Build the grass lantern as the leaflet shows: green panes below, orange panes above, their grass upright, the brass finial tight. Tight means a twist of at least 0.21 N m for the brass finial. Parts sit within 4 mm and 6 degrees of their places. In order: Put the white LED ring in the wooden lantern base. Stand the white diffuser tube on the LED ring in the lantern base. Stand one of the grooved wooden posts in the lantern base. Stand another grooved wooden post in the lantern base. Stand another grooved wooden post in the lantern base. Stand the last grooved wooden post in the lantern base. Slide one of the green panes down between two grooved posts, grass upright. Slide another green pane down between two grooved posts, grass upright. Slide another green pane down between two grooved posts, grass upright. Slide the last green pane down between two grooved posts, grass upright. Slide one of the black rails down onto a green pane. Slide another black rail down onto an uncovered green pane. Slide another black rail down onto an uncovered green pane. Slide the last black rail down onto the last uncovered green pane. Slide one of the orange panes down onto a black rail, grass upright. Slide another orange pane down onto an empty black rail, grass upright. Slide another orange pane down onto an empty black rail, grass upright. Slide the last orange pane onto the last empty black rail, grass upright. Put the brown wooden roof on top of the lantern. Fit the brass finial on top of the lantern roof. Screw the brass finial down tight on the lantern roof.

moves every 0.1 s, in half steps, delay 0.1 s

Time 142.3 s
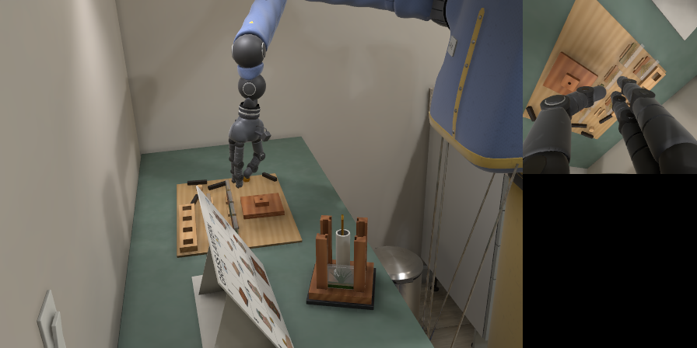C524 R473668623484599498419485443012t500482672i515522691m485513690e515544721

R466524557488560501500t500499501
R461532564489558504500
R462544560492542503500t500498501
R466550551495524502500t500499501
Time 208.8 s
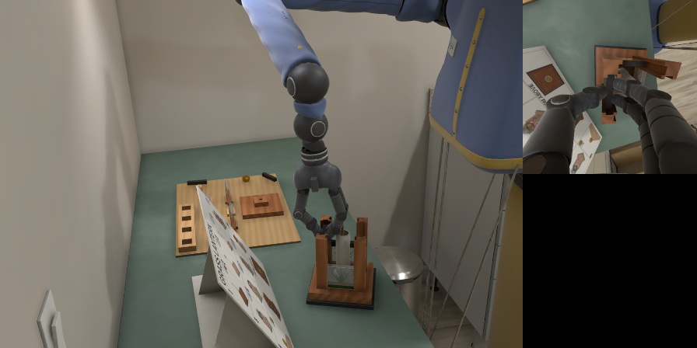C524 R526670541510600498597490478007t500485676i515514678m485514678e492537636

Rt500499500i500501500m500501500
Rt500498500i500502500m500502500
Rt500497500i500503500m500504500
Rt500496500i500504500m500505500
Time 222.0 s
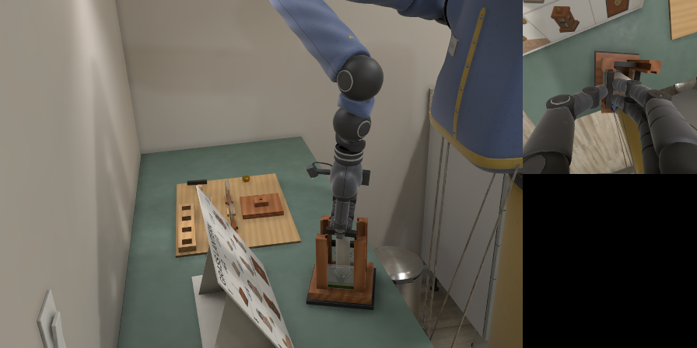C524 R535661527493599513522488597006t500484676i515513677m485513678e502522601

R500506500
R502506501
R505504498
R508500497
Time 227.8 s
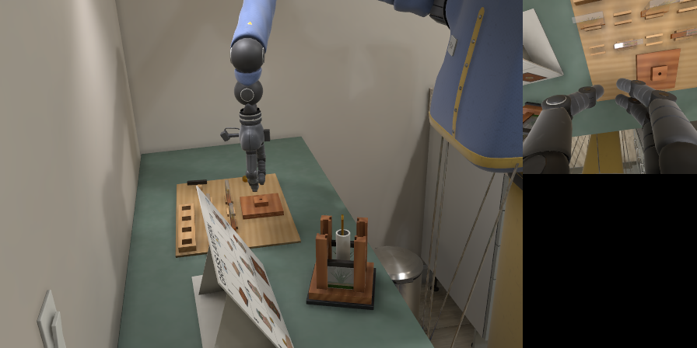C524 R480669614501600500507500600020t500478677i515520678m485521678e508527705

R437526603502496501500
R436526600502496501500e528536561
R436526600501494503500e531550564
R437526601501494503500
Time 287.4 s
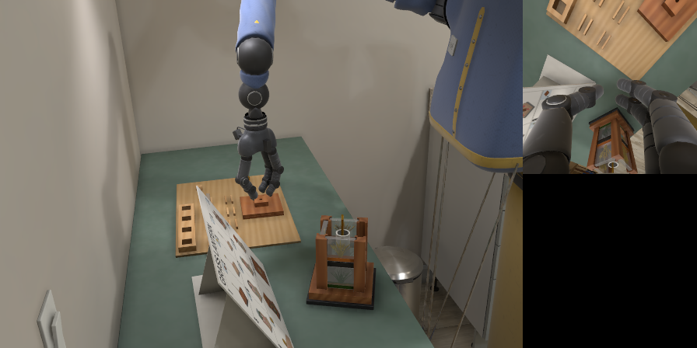C524 R483665591500600500580500560021t500478677i515521678m485521678e501518679

R427526590502534501500e512552586
R424524591501536503500e515560585
R426526592499536502500
R426528592499534502500
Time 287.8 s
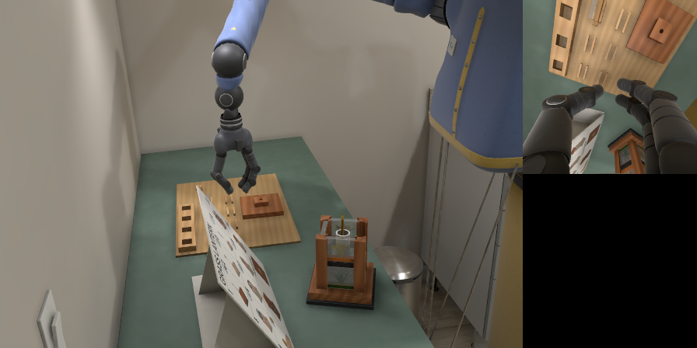C524 R466671612500600500593500536021t500478677i515521678m485521678e504529697

R427530590501532503500
R426532587502528501500e510548542
R434536580502520501500e509560539
R445540570501512503500
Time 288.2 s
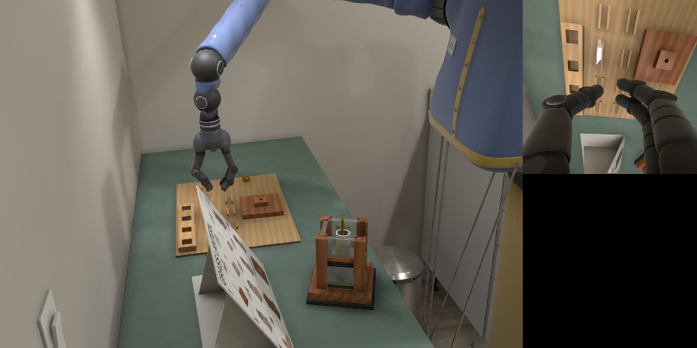C524 R450679632501600500599499516021t500478677i515521678m485521678e507539707

R464536547
R482528521
R497516503
R502504496
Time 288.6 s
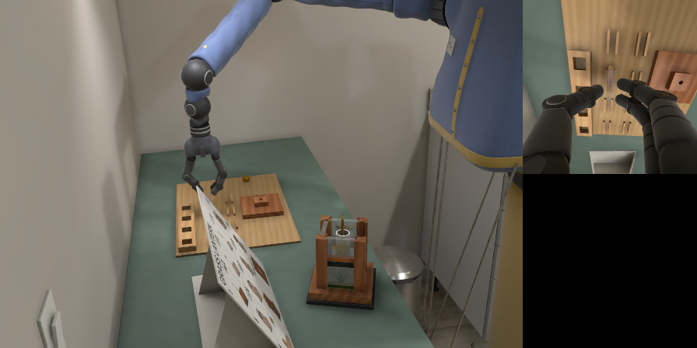C524 R444686639500600500599500514021t500478677i515521678m485521678e508544709

hold
hold
R503498499
hold
hold
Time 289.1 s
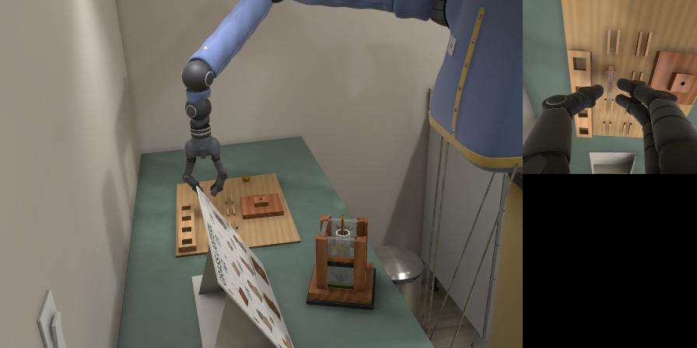C524 R444686639500600500599500514021t500478677i515521678m485521678e508544709

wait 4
R503496497
hold
hold
hold
R503504497
R503512497
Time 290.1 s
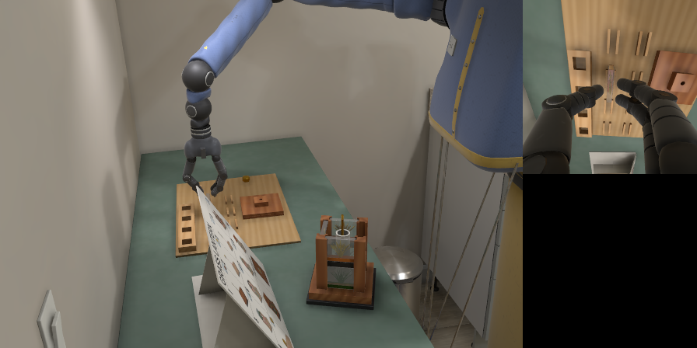C524 R445686639500600500599500514021t500478677i515521678m485521678e507544709

R503522497
R503528497
R503524499
R503514499
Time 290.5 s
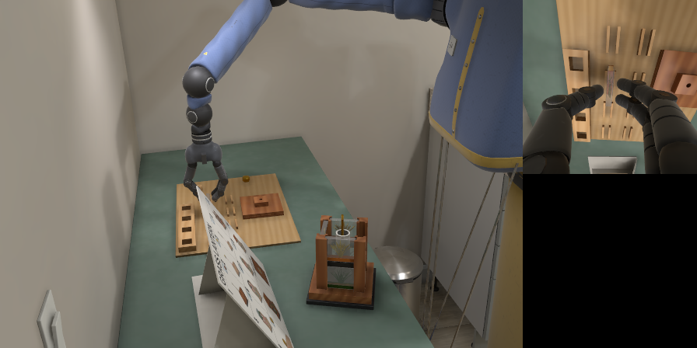C524 R445692639500600500599500514021t500478677i515521678m485521678e507548708

hold
hold
R501496498
hold
hold
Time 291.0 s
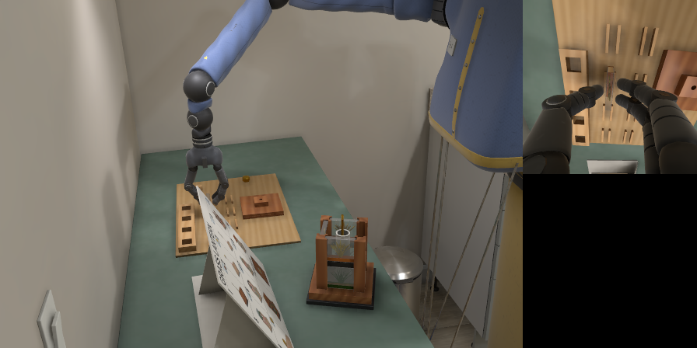C524 R445694639500600500599500514021t500478677i515521678m485521678e506549708

hold
Rt500506499i500495500m500495500
hold
Rt500506500m500495500
Rt500505500i500495500m500495500
Rt500502500i500495500m500495500
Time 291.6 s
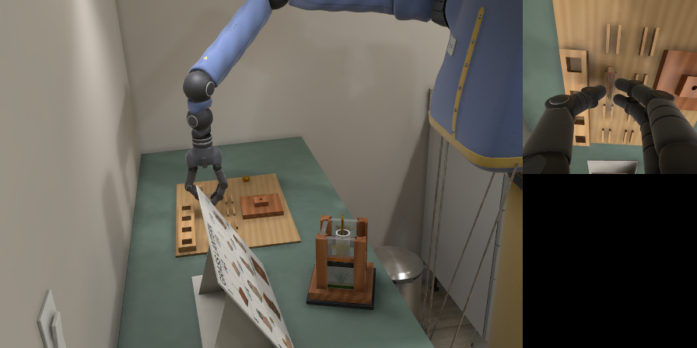C524 R445694639500600500599500514011t500483677i515517678m485516678e506549708

Ri500499500m500499500
Rt500507497i500496498m500496498
Rt500513494i500493496m500492496
Rt500516493i500490495m500489495
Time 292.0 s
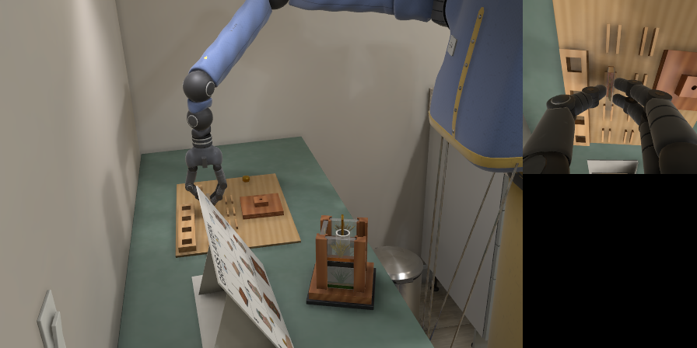C524 R445694639500600500599500514008t500484677i515515678m485515678e506549708

Rt500514494i500490496
Ri500489496m500489496
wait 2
R503482497
R508466492
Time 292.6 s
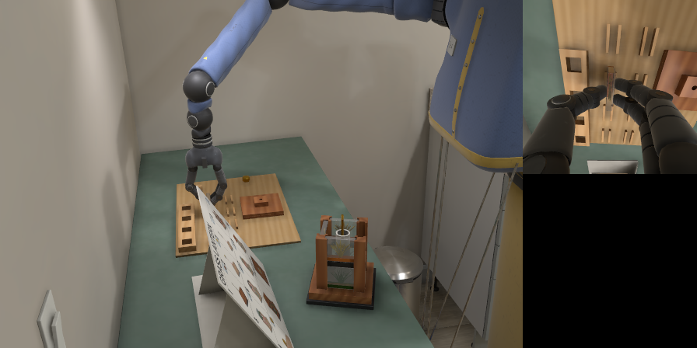C524 R445693639500600500599500514007t500486676i515515678m485515678e507548708

R527454473500498500500
R552450451500492500500e499472493
R569448434500476500500e496466485
R578448423500460500500e496462481
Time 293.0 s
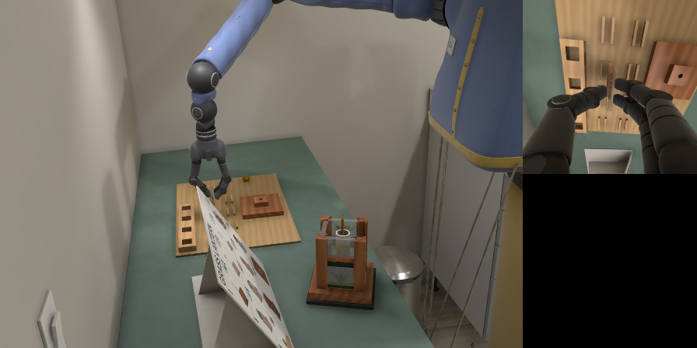C524 R454682629499600499597501523007t500486676i515515678m485515678e507541708

R577454425500448500500e494464475
R573458430500440500500e492466473
R570460431498438499500e491466470
R572462431498436499500
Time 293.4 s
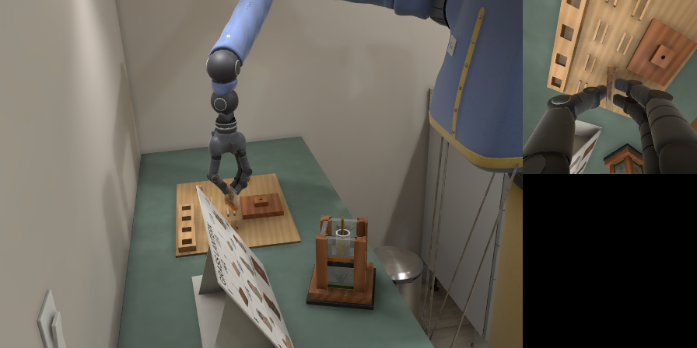C524 R469674615498600499582502557007t500486676i515515678m485515678e506532702

R570460431498436499500
R569462432500438500500
R569460432499438502500
R572462431499438502500e493462453
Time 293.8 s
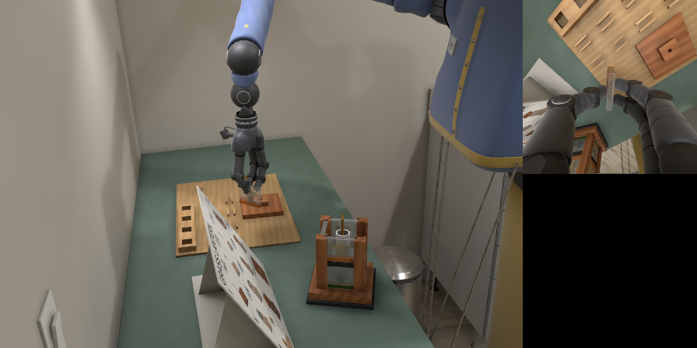C524 R486665599498600497539503592007t500486676i515515678m485515678e504524693

R570462431499438502500
R570460431500438500500
R569460432500440500500
R569462432499440502500
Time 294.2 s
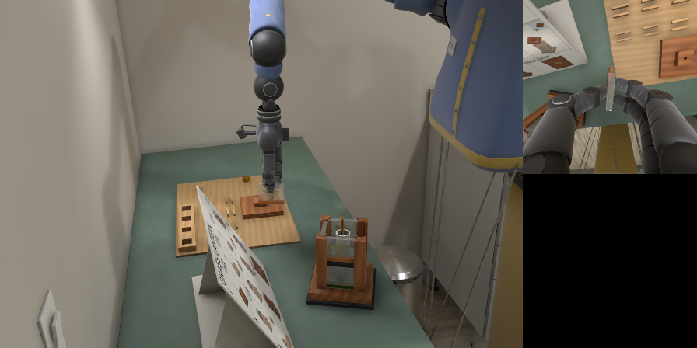C524 R499658585498600496498504600007t500486676i515515678m485515678e502515679

R569462432499438502500e497466444
R569462432499438502500e499462438
R572462431498438504500e501468435
R572462431498438504500e502468435
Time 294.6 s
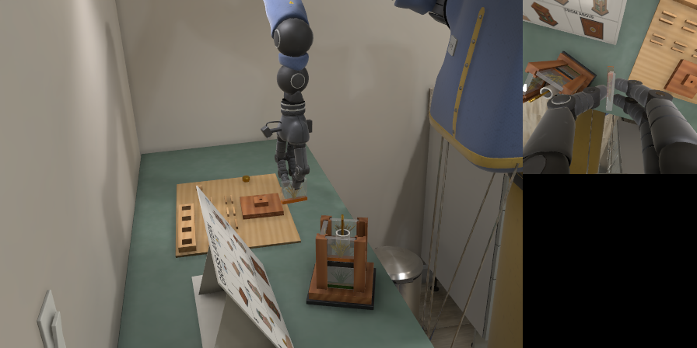C524 R514650570498600495452503588007t500486676i515515678m485515678e501507663

R569464432499438502500e506468433
R569464432498438504500
R573468430500438504500
R576474427500442504500
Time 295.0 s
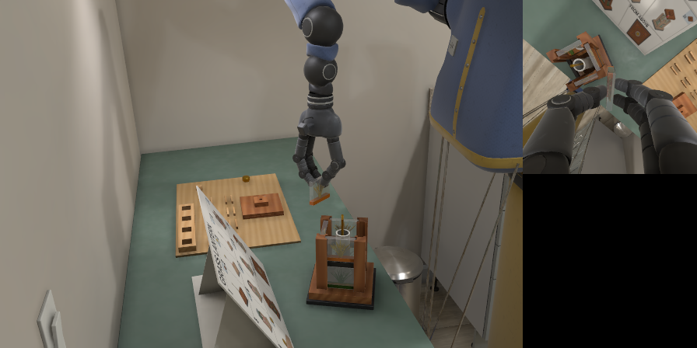C524 R530642555497600493416501555007t500486676i515515678m485515678e503499645

R576488427499452502500e509488412
R572504431499464502500e507500411
R555530446499478502500e497526424
R535548465500490500500e487546446
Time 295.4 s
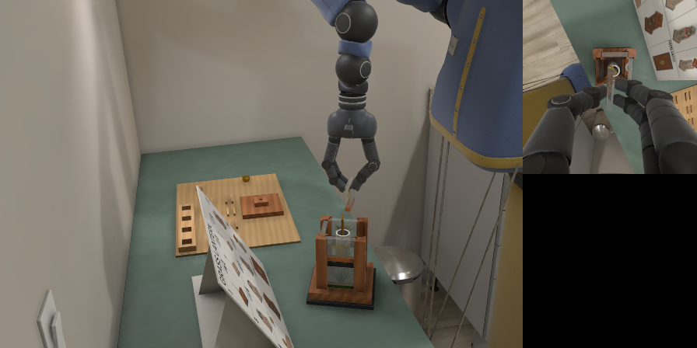C524 R546642540497600493403498524007t500486676i515515678m485515678e505499624

R518544484e486540472
R506532496498500499500e491526490
R502514501e491518505
Re494510508
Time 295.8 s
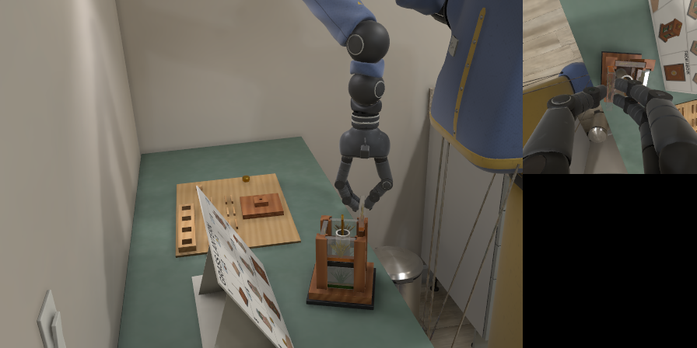C524 R548651537497600492402499521007t500486676i515515678m485515678e503505619

hold
R503498497
hold
hold
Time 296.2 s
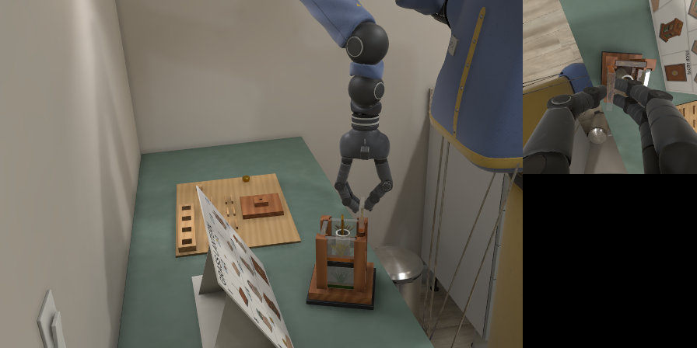C524 R549651537497600492402499521007t500486676i515515678m485515678e503505619

R501500498
hold
hold
hold
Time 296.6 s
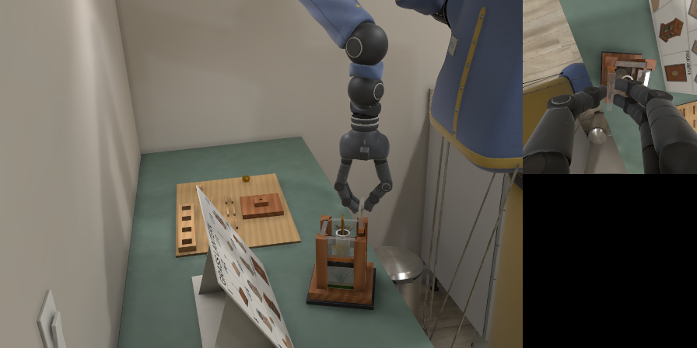C524 R548651537497600492402499521007t500486676i515515678m485515678e503505619

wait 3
R503500499
R501500498
R501502498
R501506498
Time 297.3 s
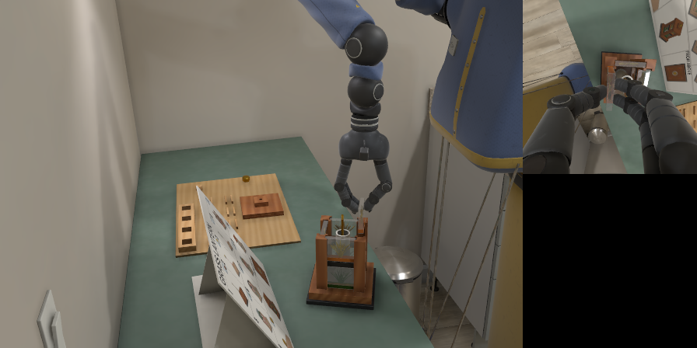C524 R548652537497600492402499521007t500486676i515515678m485515678e502505619

R502506501
R503502503
R504500502503500499500
R504502495507500499500m500488495
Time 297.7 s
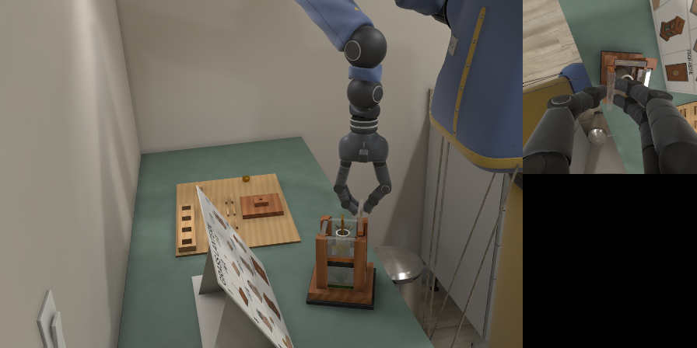C524 R548653538498600493402499521007t500486676i515515678m485515678e502506619

R502504490512500499500
R499504487512500499500
R500502489509500500500
hold
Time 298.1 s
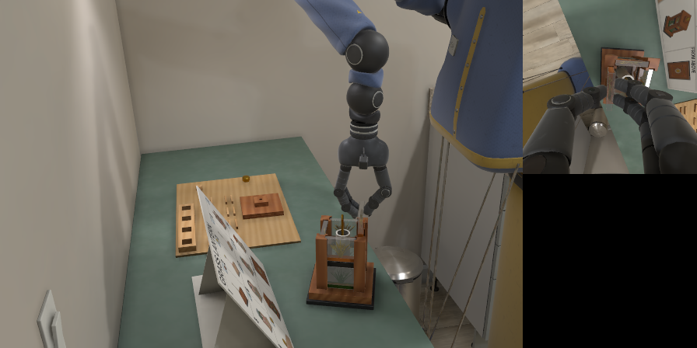C524 R548654536499600500402499521007t500486676i515515678m485515678e504506612

hold
hold
hold
R503510499
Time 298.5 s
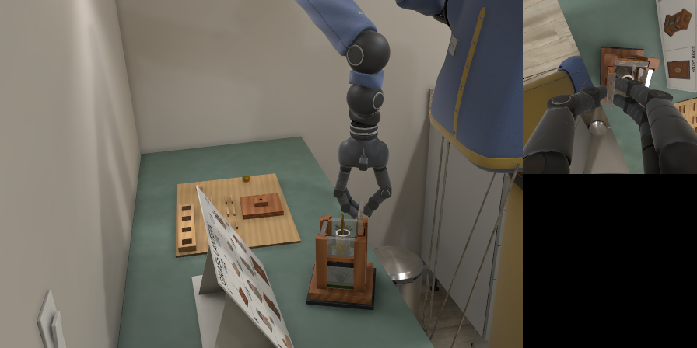C524 R548654536499600500402499521007t500486676i515515678m485515678e504506612

R503524497
R503534497501498503500
R503540497
R503542497e494530484
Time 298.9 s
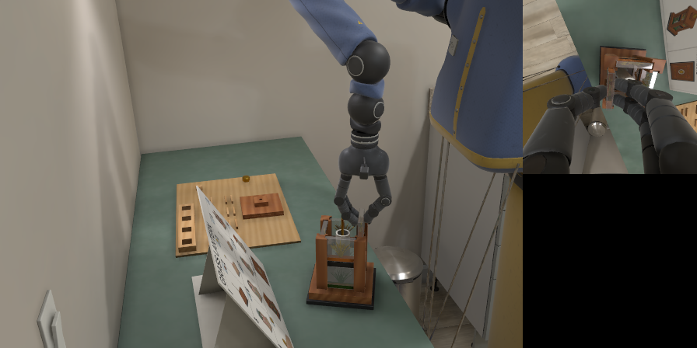C524 R548662536498600501402498520007t500486676i515515678m485515678e502512608

R503536499
R504526500
R503516499
hold
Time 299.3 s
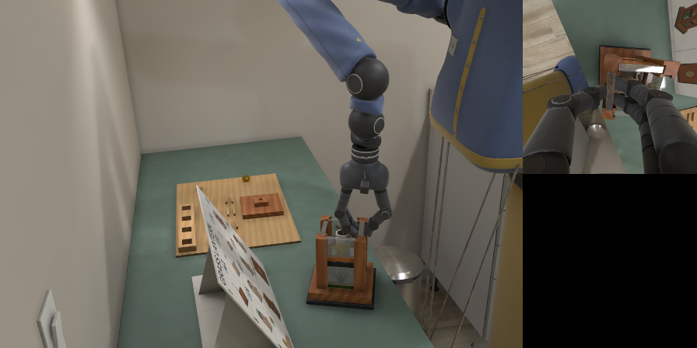C524 R548668536498600501402498520007t500486676i515515678m485515678e502517606

hold
R503498499
hold
Rt500510496i500492497m500491496
Rt500503499i500497499m500497499
Rt500499500i500501500m500501500
